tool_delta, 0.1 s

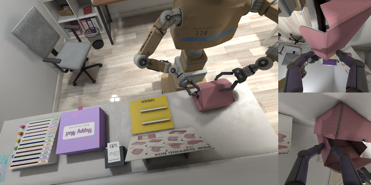R 300 873 393, 61 24 -76, 75 12 64, 0, tips 0 -6 145, 0 8 147. L 423 814 434, -68 73 -7, 20 10 -97, 62, tips 0 40 146, 0 -39 147. Base. Camera 1767, -11 89 44, 99 12 0

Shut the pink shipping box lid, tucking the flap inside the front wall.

R501500500499500500500t500515493i500468477 L499503526499500500501t500500500i500499500 B500500500
